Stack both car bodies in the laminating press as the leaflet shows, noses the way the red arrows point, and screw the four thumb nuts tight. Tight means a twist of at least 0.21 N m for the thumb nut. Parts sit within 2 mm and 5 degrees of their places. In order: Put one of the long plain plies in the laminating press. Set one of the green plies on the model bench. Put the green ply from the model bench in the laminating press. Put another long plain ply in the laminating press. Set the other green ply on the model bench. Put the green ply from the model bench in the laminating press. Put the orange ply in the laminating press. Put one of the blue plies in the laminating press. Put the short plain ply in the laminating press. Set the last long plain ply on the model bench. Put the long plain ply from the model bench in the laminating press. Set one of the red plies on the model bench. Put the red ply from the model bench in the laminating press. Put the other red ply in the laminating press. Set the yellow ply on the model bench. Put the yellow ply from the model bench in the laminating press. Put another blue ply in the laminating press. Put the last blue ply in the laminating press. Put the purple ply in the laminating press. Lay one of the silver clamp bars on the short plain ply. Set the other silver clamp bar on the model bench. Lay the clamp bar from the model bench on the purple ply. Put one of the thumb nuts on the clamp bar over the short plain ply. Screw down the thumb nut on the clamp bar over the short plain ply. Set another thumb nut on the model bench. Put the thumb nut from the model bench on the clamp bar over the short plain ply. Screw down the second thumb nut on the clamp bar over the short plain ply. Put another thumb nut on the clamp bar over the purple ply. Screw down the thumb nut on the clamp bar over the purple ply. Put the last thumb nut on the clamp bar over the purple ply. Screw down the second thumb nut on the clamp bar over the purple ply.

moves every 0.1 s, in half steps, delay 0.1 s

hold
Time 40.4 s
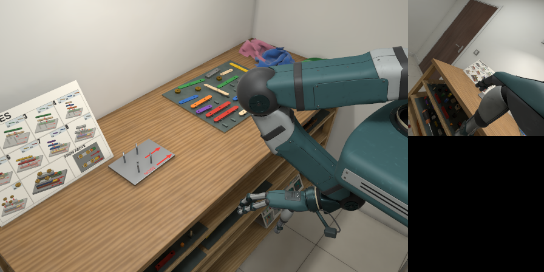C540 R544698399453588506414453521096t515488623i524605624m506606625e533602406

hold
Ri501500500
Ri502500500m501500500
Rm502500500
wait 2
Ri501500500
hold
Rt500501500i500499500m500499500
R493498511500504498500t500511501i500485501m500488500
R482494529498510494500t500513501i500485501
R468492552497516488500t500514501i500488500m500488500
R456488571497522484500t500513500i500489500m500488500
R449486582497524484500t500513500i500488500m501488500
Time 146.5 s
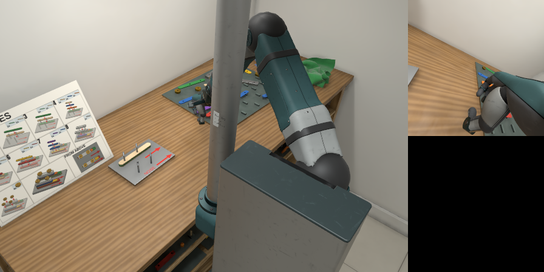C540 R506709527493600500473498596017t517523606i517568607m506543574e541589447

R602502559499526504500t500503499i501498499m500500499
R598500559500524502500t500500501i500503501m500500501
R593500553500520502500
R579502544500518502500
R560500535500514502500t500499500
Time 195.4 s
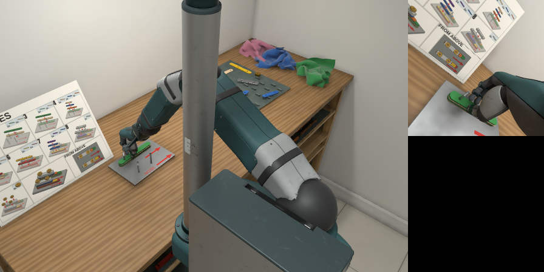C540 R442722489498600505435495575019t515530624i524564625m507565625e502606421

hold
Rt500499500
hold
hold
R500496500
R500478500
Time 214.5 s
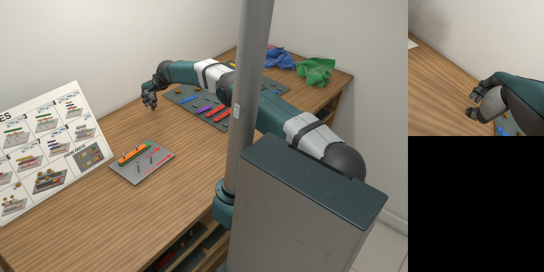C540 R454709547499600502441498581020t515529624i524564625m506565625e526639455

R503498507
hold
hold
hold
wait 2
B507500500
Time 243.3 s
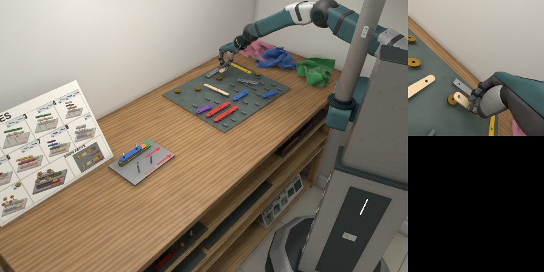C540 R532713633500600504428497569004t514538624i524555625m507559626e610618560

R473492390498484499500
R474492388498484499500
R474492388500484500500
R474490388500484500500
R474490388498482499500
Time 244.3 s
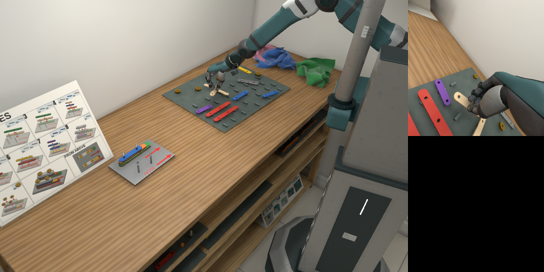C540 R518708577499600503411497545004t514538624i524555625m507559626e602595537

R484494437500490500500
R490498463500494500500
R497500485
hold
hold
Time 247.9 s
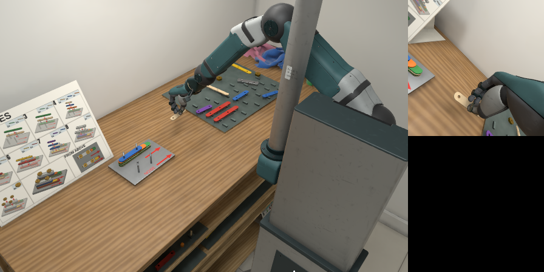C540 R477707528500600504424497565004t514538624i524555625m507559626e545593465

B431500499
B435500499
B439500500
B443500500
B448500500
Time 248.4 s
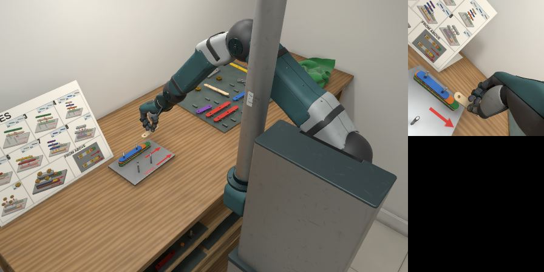C540 R454707502500600504424497565004t514538624i524555625m507559626e523593440

B454500500
B460500500
B466500500
B472500500
B479500500
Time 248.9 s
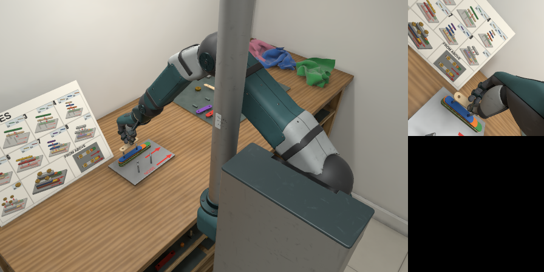C540 R441707487500600504424497565004t514538624i524555625m507559626e512593427

B486500500
B493500500
hold
hold
hold
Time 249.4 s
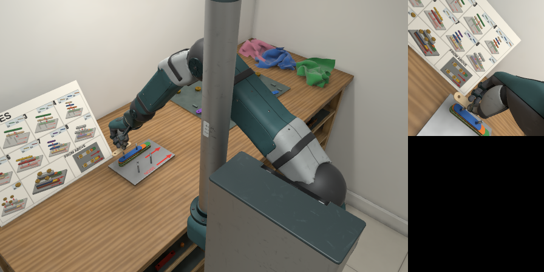C540 R437708482500600504424497565004t514538624i524555625m507559626e507593422

hold
R511496518500504500500
R522494538500508500500
R526494549500510502500
R522494545500510502500
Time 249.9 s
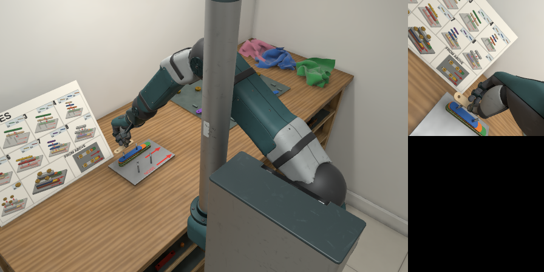C540 R439707486500600503426497567004t514538624i524555625m507559626e508593423

R515496527
R506496511
hold
R502498500500500500500
R502502498
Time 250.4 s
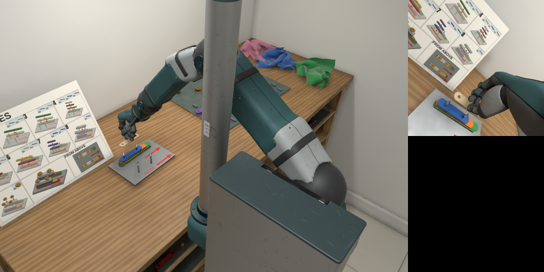C540 R442706492499600503429497571004t514538624i524555625m507559626e510594426

R501510494
R498520487
R498524489
R499520494
R501512496500500500500
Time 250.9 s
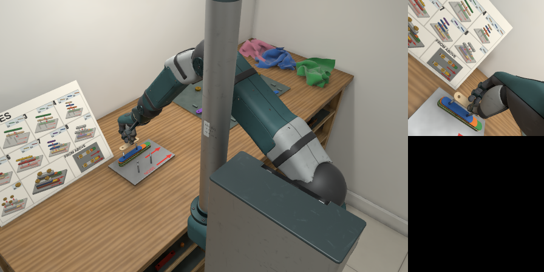C540 R442709490499600503429497570004t514538624i524555625m507559626e509595426

hold
hold
hold
R502502500
R502506498
R500506498
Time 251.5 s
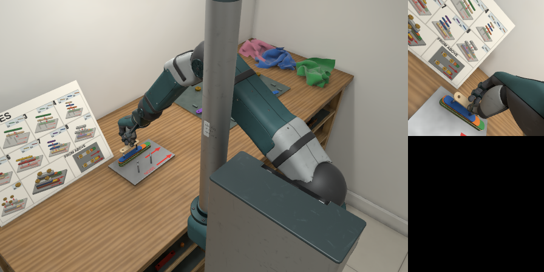C540 R442711490499600503429497570004t514538624i524555625m507559626e509597426

R500504500
R500502502
R500502502
R500502498
R503502496
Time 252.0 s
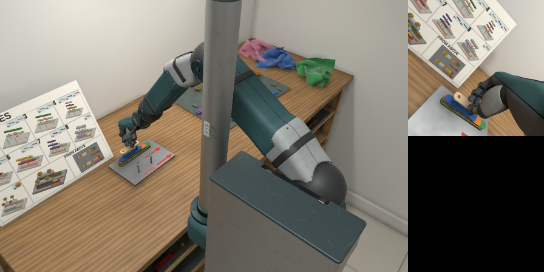C540 R442712490499600503429497570004t514538624i524555625m507559626e509597427

hold
R500502500
hold
R500502500
R500502500
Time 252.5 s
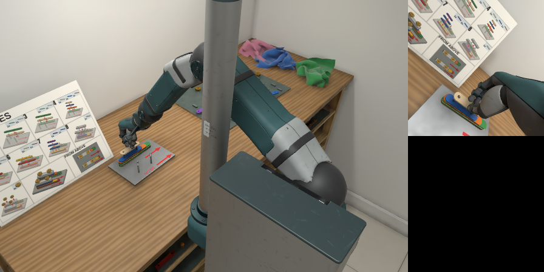C540 R442713489499600503429497570004t514538624i524555625m507559626e508597427

hold
hold
hold
R500504500
R500510500
R500512500
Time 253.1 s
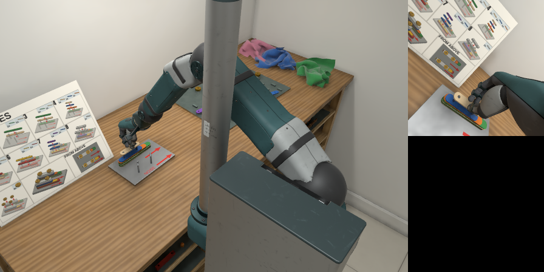C540 R442714490499600503429497570004t514538624i524555625m507559626e508598427

R500510500
R500508500
R502506500
R502504500
R500504500
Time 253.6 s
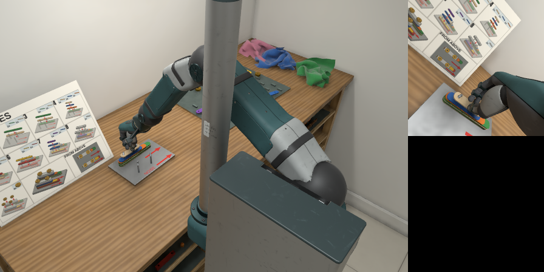C540 R442716490499600503429497570004t514538624i524555625m507559626e508600428

hold
hold
hold
R502506498
R502512498
R502512498
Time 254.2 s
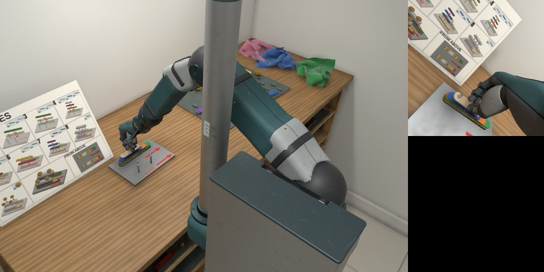C540 R442717490499600503429497570004t514538624i524555625m507559626e507600428

R500506500
hold
hold
hold
Rt502510497i499497499m499494498
Rt501502499i500502500m499498499
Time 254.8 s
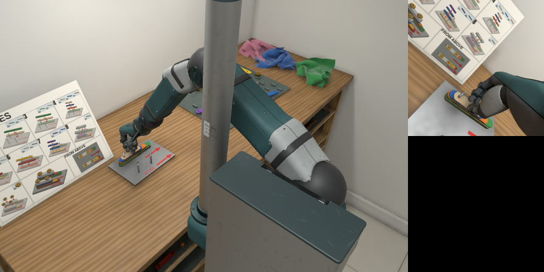C540 R442719490499600503429497570004t514538624i524555625m507559626e507602428

Rt501494500i500507501m500503500
Rt501491500i500508500m500505499
Rt500491500
Rt500495500i500503500m500503500
hold
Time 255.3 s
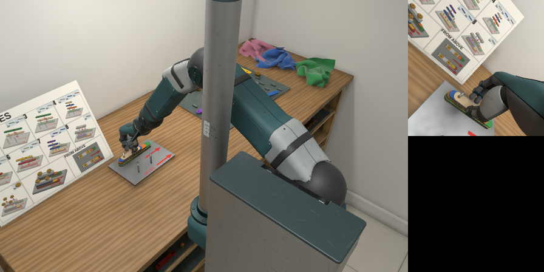C540 R442719490499600503429497570018t515530624i523563625m507564625e507601428

hold
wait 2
R500488500
R500468500
R502452498
R502448498
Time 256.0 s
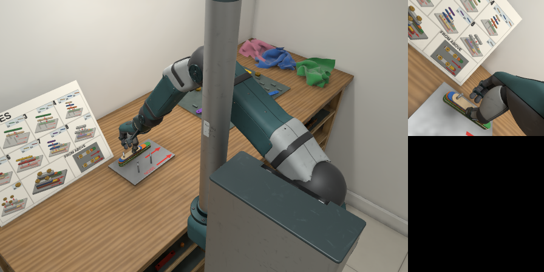C540 R442715490499600503429497570020t515529624i524564625m507564625e508597427

R500460500
R500480500
hold
hold
hold
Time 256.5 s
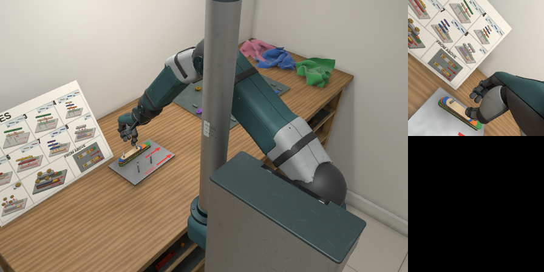C540 R442708489499600503429497570020t515529624i524564625m507564625e510594425

Rt500499501i500502501m500499500
Rt499490502i499513503m499492494
Rt500476502i498527502m498481477
Rt500466499i494532498m499481461
Rt501470497i495527496m499490460
Rt501481496m501497477
Rt500491498i496507498m501500489
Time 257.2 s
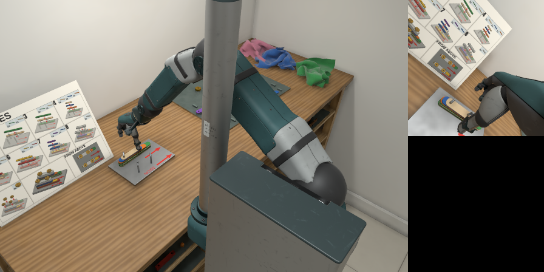C540 R442708490499600503429497570064t515493624i518602625m505543581e510594425

Rm501500496
hold
hold
R521500508500506502500t500512501i500489501
R547500519497514504500i500488501
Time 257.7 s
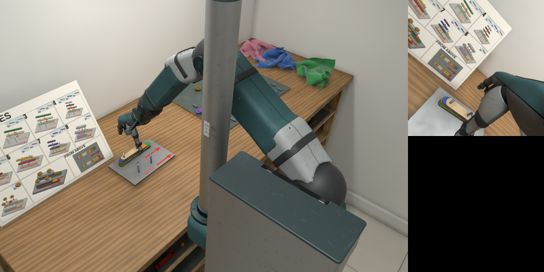C540 R442708490499600503429497570071t515488623i515605624m506543575e510594425

R574498530497522508500t500514501i500487501
R589500536498528510500t500512500i500488500
R600500541498530512500t500513500i500488500
R606502542498532512500t500512500i500489500
R608500544498534512500t500511500i500488500
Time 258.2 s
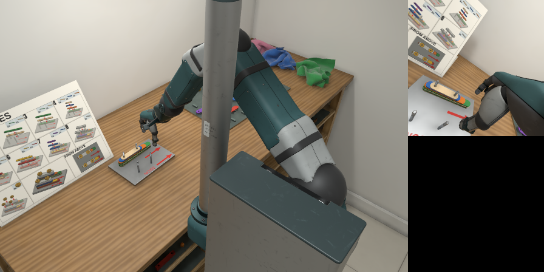C540 R463708498491600502447493585038t515510624i515582625m506543575e521589430

R610502544498534512500t500510500i500490500
R610500544498534512500t500508500i500495500
R610500542500534512500t500499500i500497500m500501499
R610502542500534512500t501503499i501492499m500501498
R610502542500534512500t500501500i500498500m500501500
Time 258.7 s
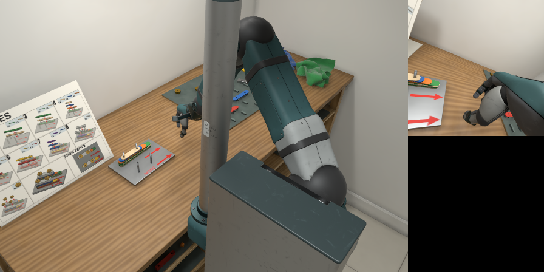C540 R491708508480598505477490597022t515520625i515571626m506544574e533586435

R610502544502534513500t500507499i500495499m500500499
R612502543502534513500t500501500i499500500m500500501
R612502543502534513500i500502500
R611500540502532511500
R611502540502532511500i500502500
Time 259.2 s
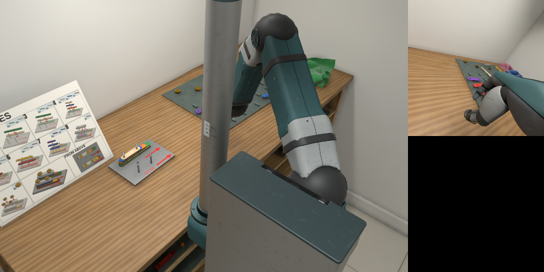C540 R516708517472595513506488599017t515524624i515568625m506544574e544587439

R611502540504532513500
R612502543504532513500
R610500542504532513500
R611500540506532513500
R611502538506530511500
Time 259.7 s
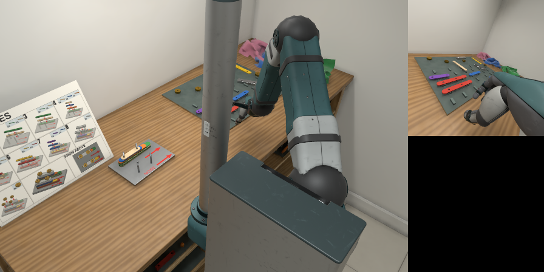C540 R543709528467591524535488593019t515523624i515570625m506544574e557589443

R611502540506530511500
R609502540506530511500
R609502538508528512500
R609502538508528512500
R609502538508528512500
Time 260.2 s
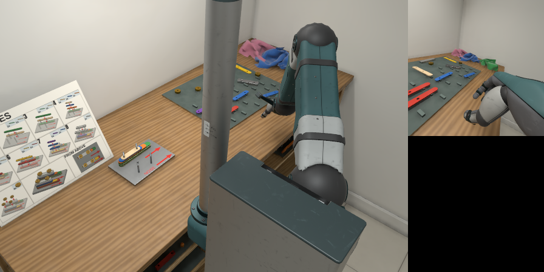C540 R571709538465586539560489579019t515523624i515570625m506544574e569595446

R609502538508526512500
R609502538508526512500
R609500538508526512500
R609502538510524512500
R609502538510524512500
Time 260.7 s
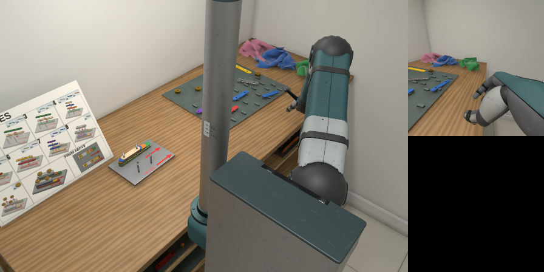C540 R599709549467579552578492562019t515523624i515570625m506544574e581603448

R609502538510524512500
R609500538510522510500
R607502538510522510500
R607502538510522510500
R605502537512520510500
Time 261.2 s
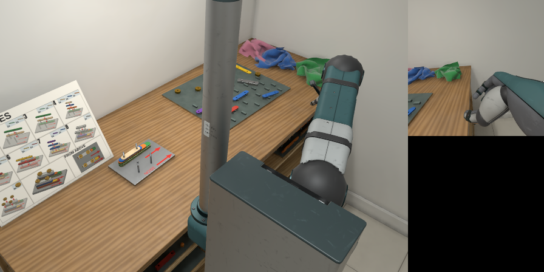C540 R626709559472570565590496544019t515523624i515570625m506544574e592617450

R598502534511518508500
R581502527509514508500
R564500520507512505500
R537500511
hold
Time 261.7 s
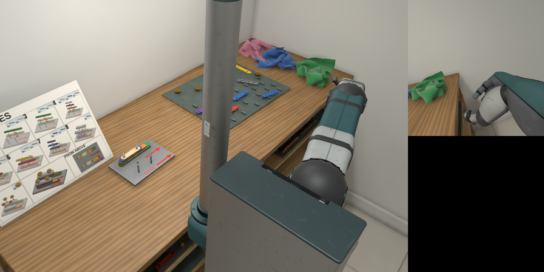C540 R649710568477563574595500530019t515523624i515570625m506544574e600637449

hold
hold
B501500500
B509500502
B524500506
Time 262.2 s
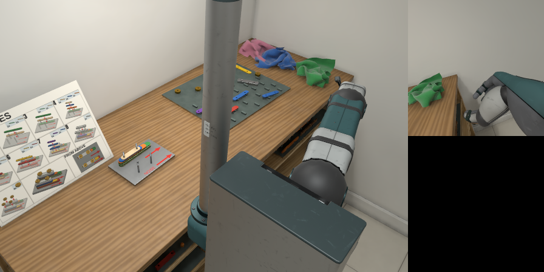C540 R651710568477562575596500529019t515523624i515570625m506544574e601639449

B540500510
B548501512
B548501513
B539500510
B524500505
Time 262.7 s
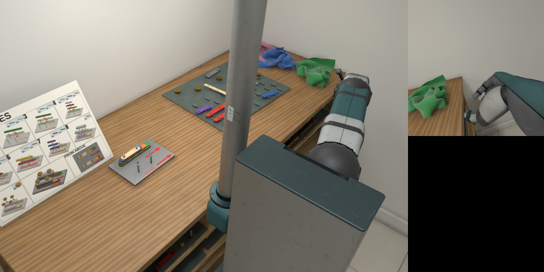C540 R657710588474562574595500533019t515523624i515570625m506544574e612639468

B509500505
R497494497502500500500 B501500512
B499500525
R498502501 B499500540
B500500553
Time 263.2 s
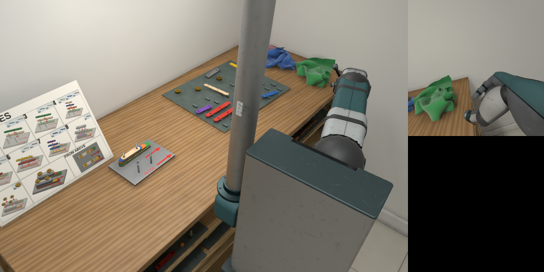C540 R648709596470561573593500537019t515523624i515570625m506544574e606639473

R496498499 B500500563
B500500570
R500500500 B500500575
B500500577
B500500577
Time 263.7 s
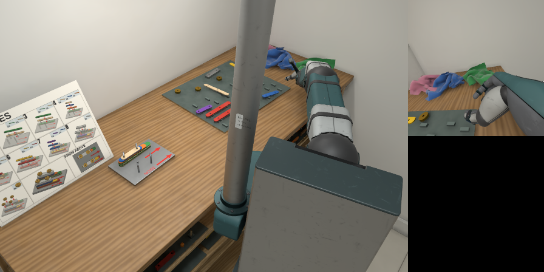C540 R593710609453561564581500559019t515523624i515570625m506544574e582639480

R500498500 B500500573
B500500566
B500500556
R503500500 B500500545
B500500532
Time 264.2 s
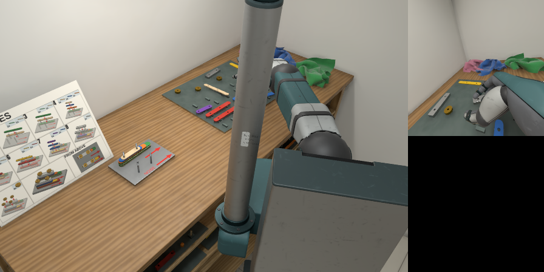C540 R538709608440561551564500576019t515523624i515570625m506544574e559639480

R503500500 B500500517
hold
R503500500
hold
hold
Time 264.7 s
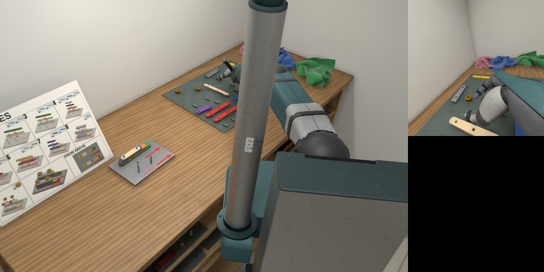C540 R528710607438561548561500579019t515523624i515570625m506544574e557639480

hold
R499516493
R495532486
R490548479499498499500
R489552477
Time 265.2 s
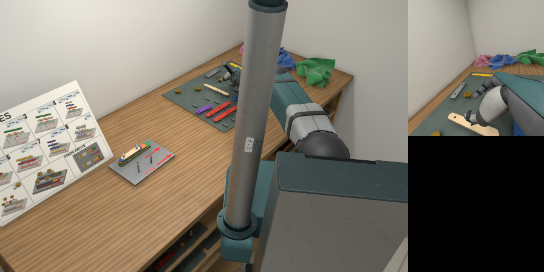C540 R527715604437562548561500580019t515523624i515570625m506544574e556641480

R493548484500498500500
R496542493
R499536496
R500530497
R499516499
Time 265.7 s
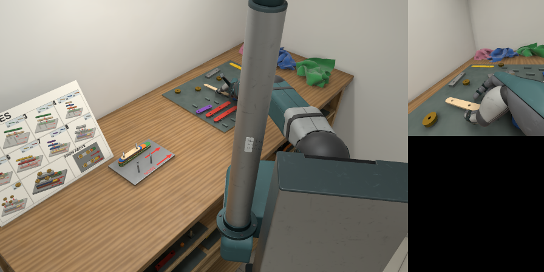C540 R526725602437562547560500580019t515523624i515570625m506544574e556648479

hold
R500500500
hold
Rt500504500i500496500
hold
Rt500504500i500496500
